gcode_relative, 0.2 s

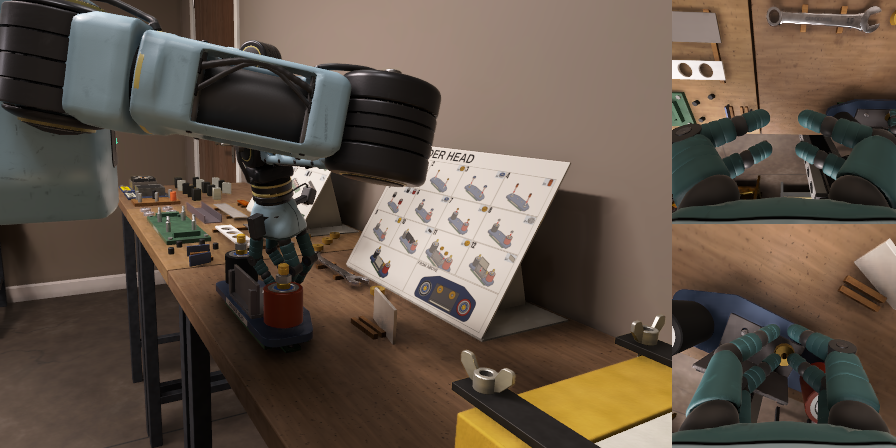R 361 -20 74, 18 10 -98, 45 -89 -1, 7, tips 19 -11 131, 19 11 131, -19 11 131, -19 -11 131. L 423 262 205, 0 -1 -100, 2 -100 1, 24, tips 19 20 109, 19 -20 109, -19 -19 109, -19 20 109. Base. Camera 62 -745 334, 46 86 -21, 88 -47 3

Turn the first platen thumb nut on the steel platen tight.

T1 G91 G1 X0.8 Y-7.5 Z-0.6 A-0.2 B1.8 C-24.6 S6.7
T2 G91 G1 X0.0 Y0.0 Z0.0 A0.0 B0.0 C0.0 S23.9
